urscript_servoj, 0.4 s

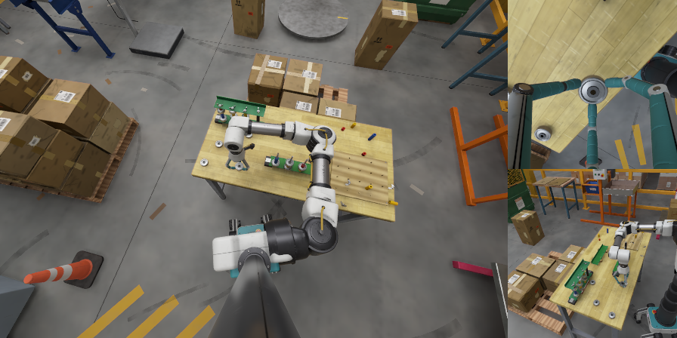R joints 82 25 -85 102 -98 92 90, 434 21 101, 1 1 -100, -97 22 -1, 41, tips 0 -26 199, 24 15 199, -23 13 199. Torso joints 407. Base. Camera 44 -12 1046, 36 -5 -93, -13 -99 0
servoj([1.4290, 0.4290, -1.4901, 1.7859, -1.7151, 1.6091, 1.5733])
rq_move(195)
set_thumb([0.000, -0.026, 0.199])
set_index([0.024, 0.015, 0.199])
set_middle([-0.023, 0.013, 0.199])
set_torso([0.407])
set_base([0.000, 0.000, 0.0000])

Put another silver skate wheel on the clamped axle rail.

servoj([1.5072, 0.6963, -1.4355, 1.9555, -1.5996, 1.6717, 1.4782])
rq_move(216)
set_thumb([0.000, -0.013, 0.196])
set_index([0.007, 0.005, 0.194])
set_middle([-0.008, 0.004, 0.195])
set_base([0.000, 0.000, -0.0002])
